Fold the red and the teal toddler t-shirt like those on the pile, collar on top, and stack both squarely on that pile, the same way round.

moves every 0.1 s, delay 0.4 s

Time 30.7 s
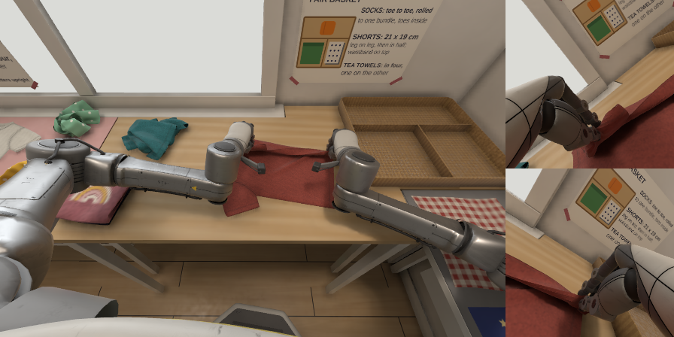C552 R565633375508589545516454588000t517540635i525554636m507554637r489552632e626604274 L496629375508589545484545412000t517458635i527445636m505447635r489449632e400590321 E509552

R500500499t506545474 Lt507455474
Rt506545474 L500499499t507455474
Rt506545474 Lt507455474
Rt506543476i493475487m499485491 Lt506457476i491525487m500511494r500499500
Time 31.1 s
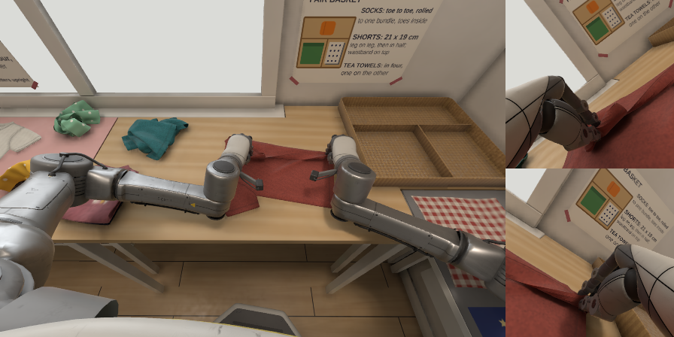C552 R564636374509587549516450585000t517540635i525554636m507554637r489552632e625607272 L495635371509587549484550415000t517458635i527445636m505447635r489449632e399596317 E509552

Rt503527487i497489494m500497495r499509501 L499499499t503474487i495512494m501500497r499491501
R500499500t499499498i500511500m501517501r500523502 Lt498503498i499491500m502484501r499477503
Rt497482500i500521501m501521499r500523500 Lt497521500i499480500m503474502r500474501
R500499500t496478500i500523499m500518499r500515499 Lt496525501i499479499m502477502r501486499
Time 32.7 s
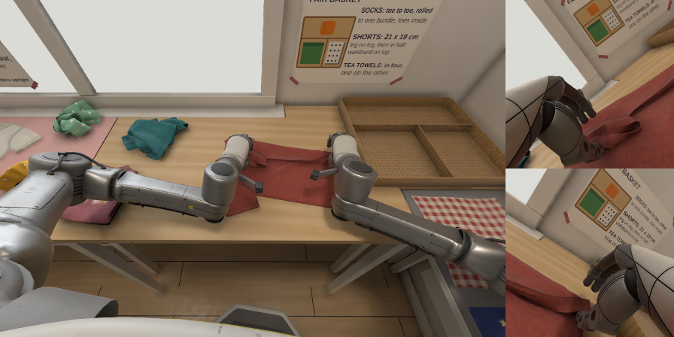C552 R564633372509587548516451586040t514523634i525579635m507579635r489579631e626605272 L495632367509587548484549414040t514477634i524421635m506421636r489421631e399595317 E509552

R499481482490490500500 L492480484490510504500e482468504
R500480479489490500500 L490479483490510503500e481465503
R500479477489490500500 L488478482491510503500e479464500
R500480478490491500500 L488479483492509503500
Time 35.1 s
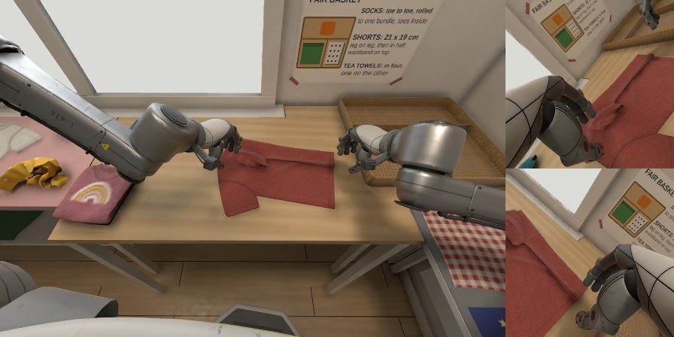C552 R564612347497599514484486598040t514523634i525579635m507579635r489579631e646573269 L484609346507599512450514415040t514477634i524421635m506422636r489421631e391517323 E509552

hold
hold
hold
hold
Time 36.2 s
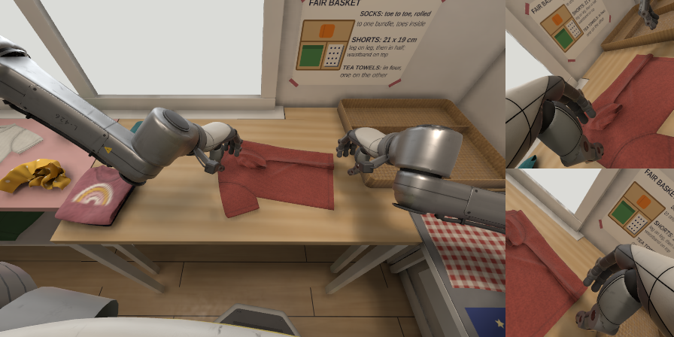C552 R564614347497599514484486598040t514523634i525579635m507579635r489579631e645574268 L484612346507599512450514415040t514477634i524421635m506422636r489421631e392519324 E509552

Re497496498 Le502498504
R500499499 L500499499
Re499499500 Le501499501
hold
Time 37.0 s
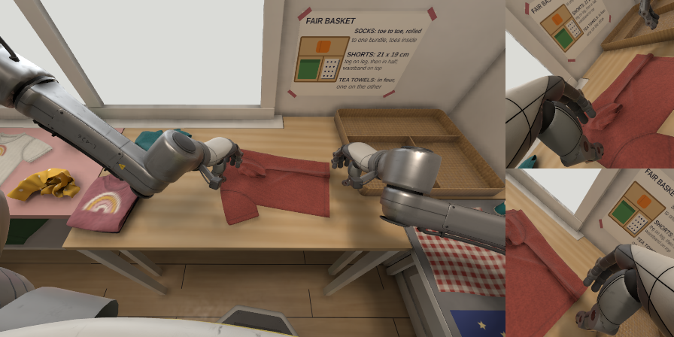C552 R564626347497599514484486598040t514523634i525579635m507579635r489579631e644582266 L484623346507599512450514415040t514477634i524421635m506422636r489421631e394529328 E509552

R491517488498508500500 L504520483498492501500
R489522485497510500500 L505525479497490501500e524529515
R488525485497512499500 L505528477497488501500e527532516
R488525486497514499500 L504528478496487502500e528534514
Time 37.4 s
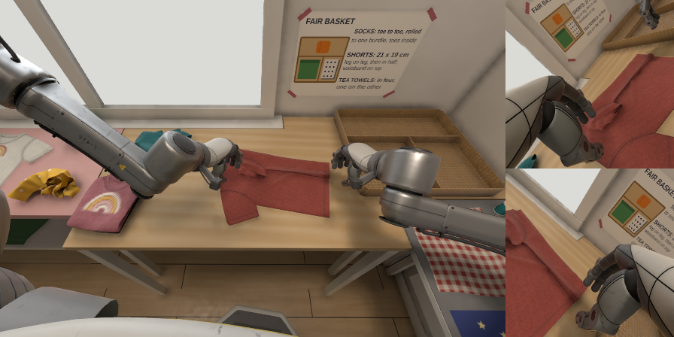C552 R563627346497599514485486598040t514523634i525579635m507579635r489579631e643583266 L484624345507599512451513414040t514477634i524421635m506422636r489421631e394530328 E509552

R490524488496514500500 L502528482496486502500e524533510
R493523491497512500500 L501526486497487502500e521530507
R496523492498508499500 L500524489498492501500e514526503
R499522494 L500522491499497501500e507523500
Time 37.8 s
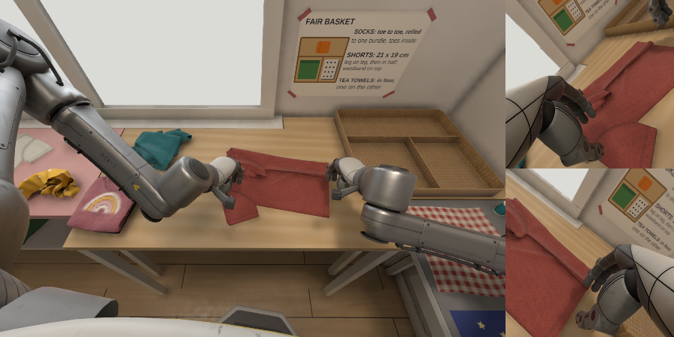C552 R559636341499599510500490599040t514523634i525579635m507579635r489579631e637594266 L486635337504600508464509407040t514477634i524421635m506422636r489421631e403542334 E509552

R499519496 L499519493e498524496
R500515497500500500500 L499515496e493524493
R499511498 L499511498e494517494
R500507499 L500507499e498509497
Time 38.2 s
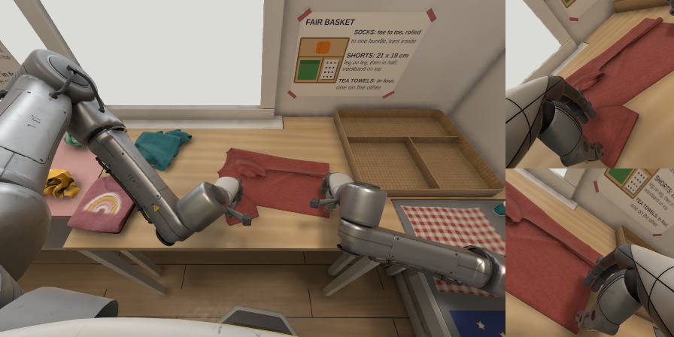C552 R556647336501600506517494598040t514523634i525579635m507579635r489579631e630605266 L487647331501600503481504402040t514477634i524421635m506422636r489421631e412556337 E509552

R500504499 L500504499e500502500
hold
hold
hold
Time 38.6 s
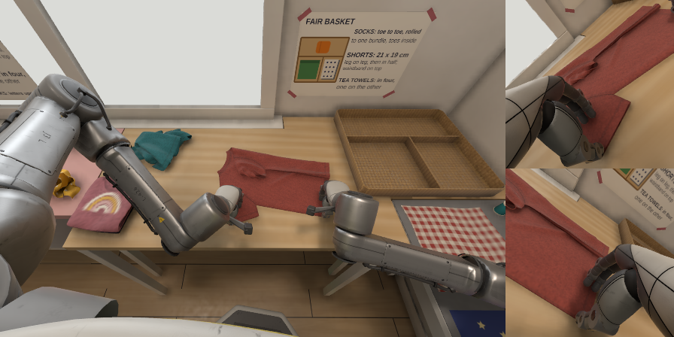C552 R556654335501600505518495598040t514523634i525579635m507579635r489579631e629608264 L487654329500600503481503402040t514477634i524421635m506422636r489421631e410565335 E509552

R500501501t500500501i500499500m500498500r500499500 L500501500t500499500i500501500m500502500r500502500
R500501502t501504500i500496500m500495500r500495500 L500501501t501496500i500504500m500506500r500505500
L500501502r500505500
R501502502t501506500i500496500m500495500r500496500 L500501503i500504500m500506499r500505500
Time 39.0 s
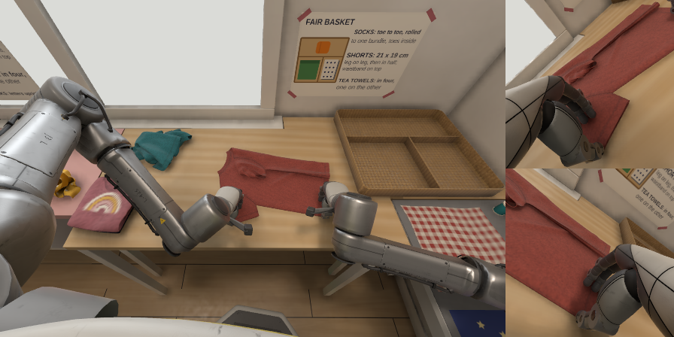C552 R556655336501600505518495598039t514524634i525579635m507579635r489579631e629608264 L487655329500600503481503402039t514477634i524421635m506422636r489421631e410566336 E509552

R501502503i500496500m500495500r500496500 Lt501496500i500504500m500506500r500505500
Rt501505500i500496500m500495500r500496500 L500502502t501496500i500504500m500505500r500505500
R501502502t501507499i500496500m500495500r500496500 L500502503t501496500i500504500m500505500r500505500
R501502503t501508499i500496500m500495500r500496500 Lt501495500i500504500m500505500r500505500
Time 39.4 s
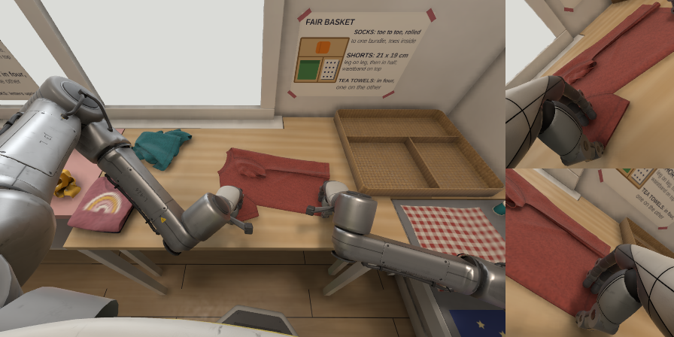C552 R556655336501600505518495598035t514524634i525575635m507574635r489575631e629608264 L487655330500600503481503402033t514475634i524424635m506427636r489426631e410566336 E509552

R501502503i500496500m500495500r500496500 L500502503t501495500i500504500m500505500r500505500
R500501502t501505500i500496500m500495500r500496500 Lt501495500i500504500m500505500r500505500
R500501502t501505500i500496500m500495500r500496500 L500502502t501494500i500504500m500505500r500505500
R501501502t501505500i500496500m500495500r500496500 L500502503t501494500i500504500m500505500r500505500
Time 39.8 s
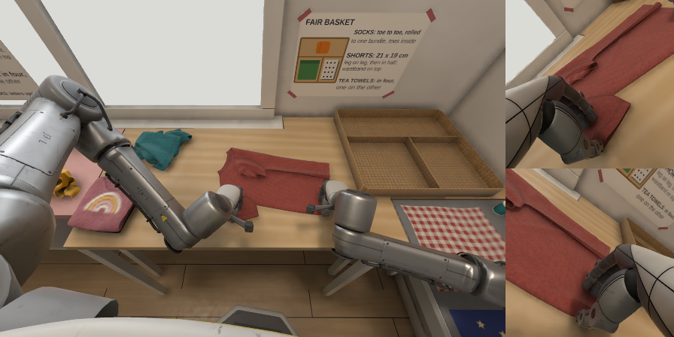C552 R557655338501600505518495598027t514526634i525571635m507568635r489570631e629608265 L487655331500600503481503402026t515473634i524429635m506433635r489432631e410565336 E509552

R501502502t501506500i500496500m500495500r500496500 L500502503t501494500i500505500m500506500r500506500
R500502502t501506500i500496500m500495500r500495500 L499502502t501494500i500505500m500506500r500506500
R500502502t501507500i500496500m500495500r500495500 L500502502t501494500i500505500m500506500r500506500
R500502502t501508499i500496500m500494499r500495500 L500502503t501494500i500505500m500506499r500506500
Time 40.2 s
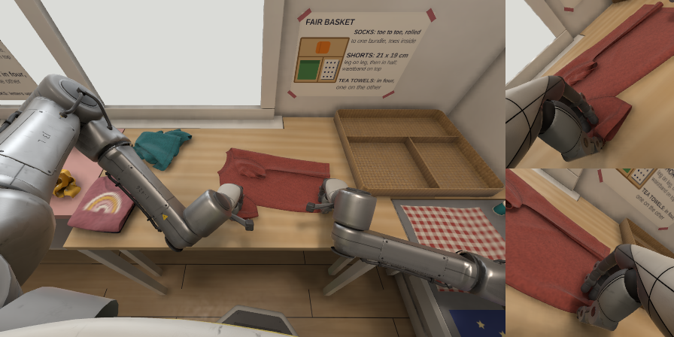C552 R557655339501600505518495598018t515530634i525565635m507562635r489565631e628608265 L487655332500600502481502402016t515469634i524434635m506439636r489438632e410565336 E509552

Rt501508499i500496500m500494499r500495500 Lt501494500i500505500
Rt501509499i500495500r500495500 Lt501493500i500505500
R500502500i500495500m500497500r500495500 Lt500498499i500505499
Rt501508500i500495500r500496500 Lt501496499i500505499m500501499
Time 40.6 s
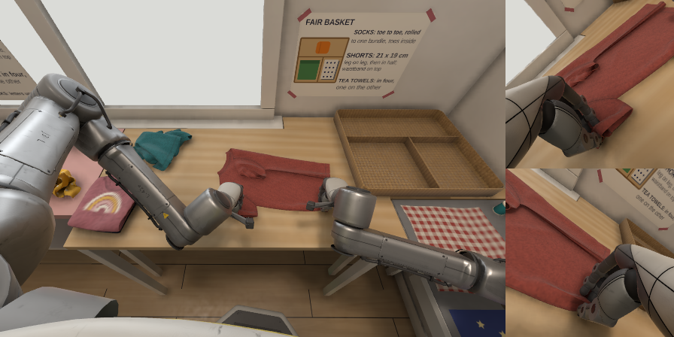C552 R557655340501600505518495598009t516533635i525560635m507556636r489559631e628607266 L487655333500600503481503402004t516463635i524440635m506446636r489445632e410564336 E509552

Rt501507499i500494499 Lt503479493i498509496m499507497
Rt503521493i497490496m499493497 Lt505463484i496517492m499511494
Rt505538483i494481491m498489494 Lt507453474i494523487m499515492
Rt507549473i493476487m498485491 Lt507454474m499515491
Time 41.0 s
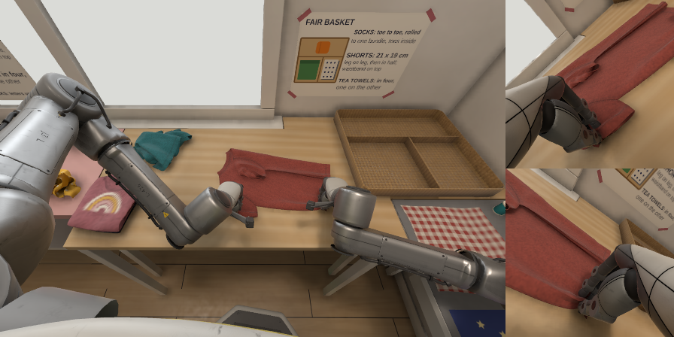C552 R557655340501600505518495598001t516537635i525556636m507553636r489553631e628607266 L487655333500600503481503402000t516462635i525445635m506447636r489449632e410564336 E509552

Rt507548473 Lt507455474
Rt507546473 Lt506455474
Rt507546474 Lt506456474
Rt507546474 Lt506456475
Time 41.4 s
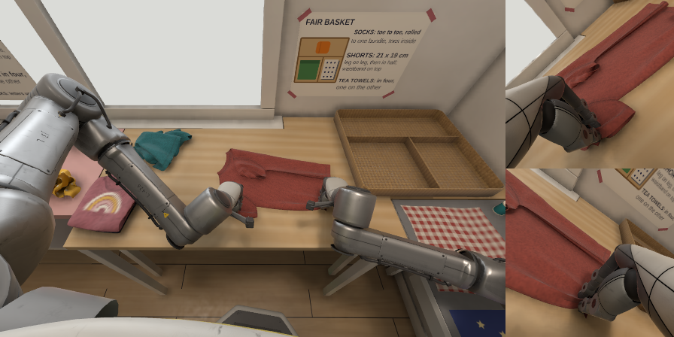C552 R557655340501600505518495598000t517540635i526552635m504552636r489551631e628607266 L487655333500600503481503402000t517459635i524446635m506447636r489449632e410564336 E509552

Rt507546474 Lt506456475
Rt507546474 Lt506458475m499508495
Rt507546474 Lt506458475
Rt507546474 Lt506458475
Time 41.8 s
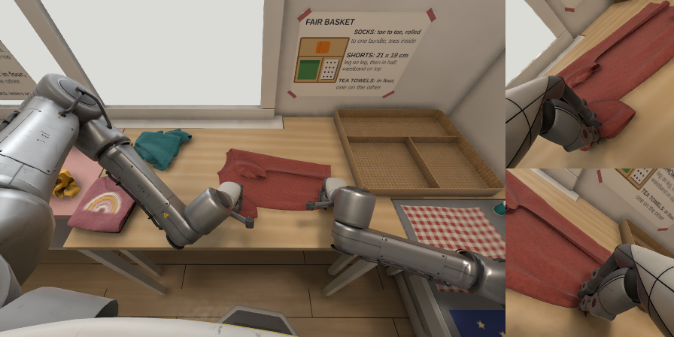C552 R557655340501600506518494598000t517541635i526553635m506552636r489551631e628607266 L487655333500600503481503402000t517457634i525445636m506451634r489449632e410564336 E509552

Rt507546474 Lt506458476
Rt507546474 Lt506458476
Rt507546474 Lt506458476
Rt507546474 Lt506458475
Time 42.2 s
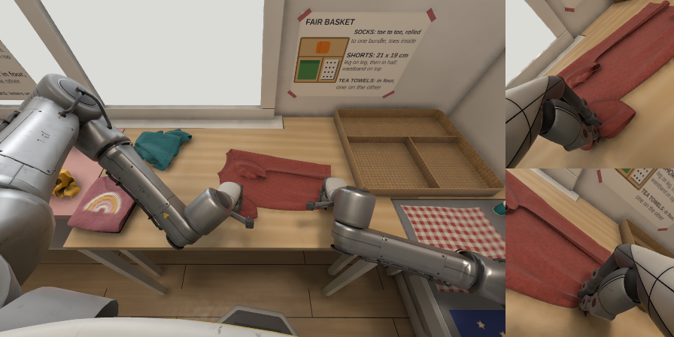C552 R557655340501600506518494598000t517541635i526553636m506552636r489551631e628607266 L487655333500600503481503402000t518455634i526444636m507453633r489449632e410564336 E509552

Rt507546474 Lt506458475
R500500499499500500500t507546474 L500499500t506458475
R500498500t507546474 L500494501499500500500t506458475
R500495501498500500500t507546474 L501488502498500500500t506458475
R500491500496500501500t507546474 L501482504497500500500t506458475e500479503
R500489500496500501500t507545474 L501480506497500501500t506458475
R500489502495500501500t507545474 L502479508496500501500t506458475
R501491503495500501500t507545474 L502481511496500501500t506458475
R501492503495500501500t507545474 L502483514495500501500t506458475
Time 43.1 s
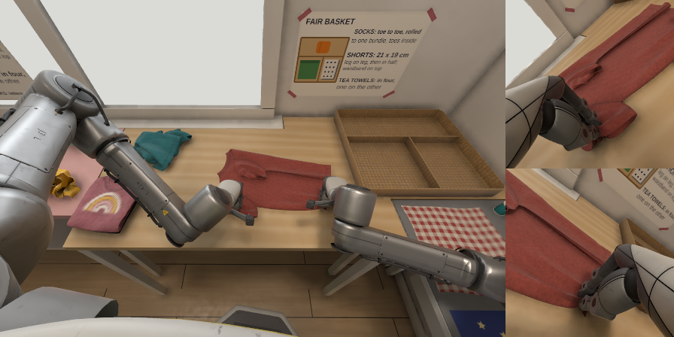C552 R557654340501600504518496598000t517541635i526553636m506552636r489551631e628607266 L487653333500600501481501402000t518455634i526444636m507453633r489449632e409562336 E509552

R500494503495500501500t507545474 L503484516495500501500t506458475e502472502
R500495504495500501500t507545474 L504484519495500501500t506458475
R501495504494500501500t507545474 L504485521495500501500t506458475
R502496505494500501500t507545474 L504487522494500501500t506458475
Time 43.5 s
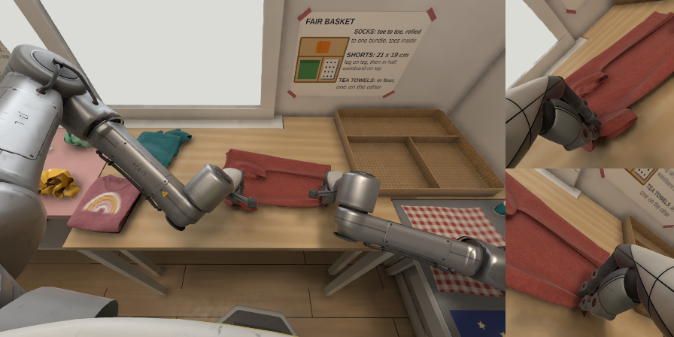C552 R557650340499600496518504598000t517541635i526553636m506552636r489551631e629604270 L488644337499600496482496402000t518455634i526444636m507453633r489449632e409551337 E509552

R502496506495500501500t507545474 L504489523495500501500t506459475
R501497505495500501500t507545474 L505492524495500501500t506459475
R501497505495500501500t507545474 L505495524495500501500t506459475e511486502
R502497506495500501500t507545474e499491512 L504498523495500501500t506459475e512488503
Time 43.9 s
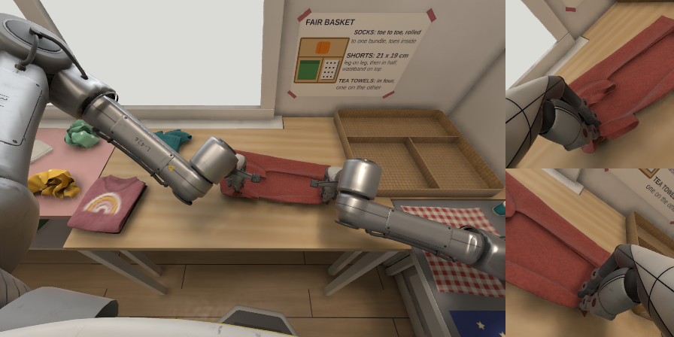C552 R558649342498599488518512598000t517541635i526553636m506552636r489551631e628601273 L490638345498599488482487403000t518455634i526444636m507453634r489449632e409541337 E509552

R502498507494500501500t507545474 L503500523494500501500t506459475e512491503
R502498508494500501500t507545474 L503501524494500501500t506459475e515493504
R502499507494500501500t507545474 L503503524495500501500t506459476
R502498508494500501500t507545474 L504503523495500501500t506459476
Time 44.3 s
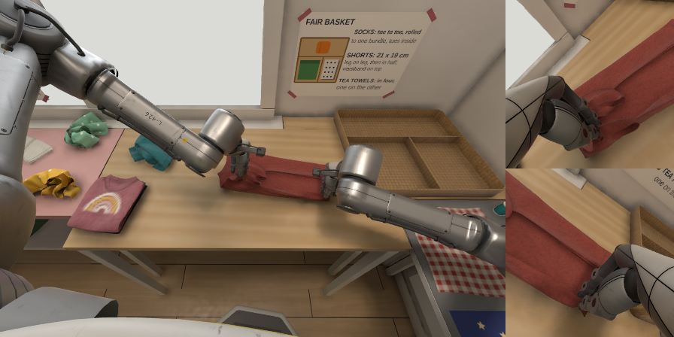C552 R558647344496598480518520596000t517541635i526553636m506552636r489551631e628598277 L492635356496598479482479404000t518455634i526444636m507452634r489449632e412533338 E509552

R502499507494500501500t507545474 L504504521495500501500t506459476
R501500507495500501500t507545474 L504506520495500501500t506459476
R501502507495500501500t507545474 L503509519496500501500t506459476
R501504506495500501500t507545474 L502513518496500501500t506460476
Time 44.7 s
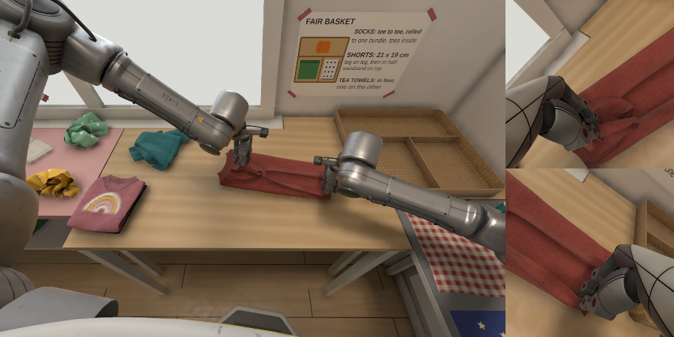C552 R559647347495596471517530594000t517541635i526553636m506552636r489551631e627595281 L493636366494595470482469407000t518454634i526444636m507452634r489449632e418530339 E509552

R501505506496500501500t507545474 L502515516496500501500t506459476e519514505
R501506506496500501500t507545474 L502516514497500501500t506460476e520515505
R501505504497500500500t507545474 L502515511497500501500t506460476
R500504503498500500500t507545474 L501512508t506460476
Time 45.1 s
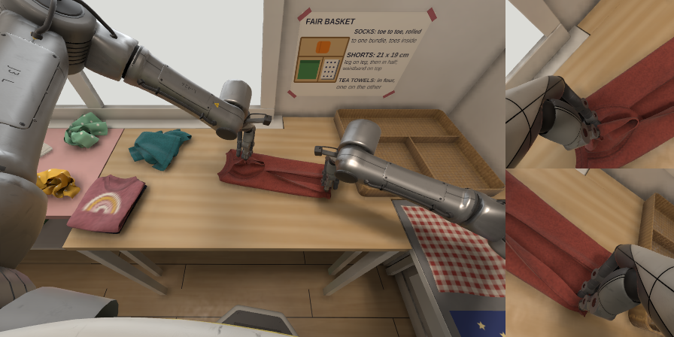C552 R560647350493592462517538591000t517541635i526553636m506552636r489551631e625593285 L495639375493592462483461410000t518454634i526444636m507452634r489449632e425531341 E509552

R500503501t507545474 L500506504499500500500t506460476
Rt507545474 L499502501t506460476
Rt507545474 L500499499501499500500t506460476
Rt507545474 Lt506460476
